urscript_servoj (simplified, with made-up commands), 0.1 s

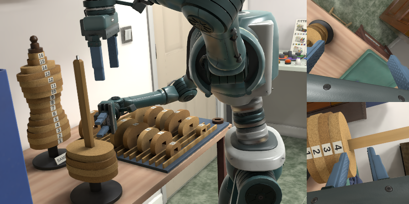R joints 32 27 -47 86 128 -52 3, 460 23 198, 1 100 -2, 1 2 100, 33. L joints -2 120 32 114 -50 101 -143, 316 327 469, 0 0 -100, 0 100 0, 110. Torso joints 488. Base. Camera 64 1143 654, 18 -94 -31, -98 -16 -8
right: servoj([0.5583, 0.4737, -0.8137, 1.4935, 2.2315, -0.9038, 0.0557])
right: rq_move(178)
left: servoj([-0.0376, 2.1028, 0.5558, 1.9852, -0.8695, 1.7543, -2.4948])
left: rq_move(0)
set_torso([0.488])
set_base([0.000, 0.000, 0.0000])

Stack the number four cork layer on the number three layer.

right: servoj([0.6067, 0.5321, -0.8246, 1.5137, 2.2193, -0.9698, 0.1047])
set_base([0.000, 0.000, -0.0001])
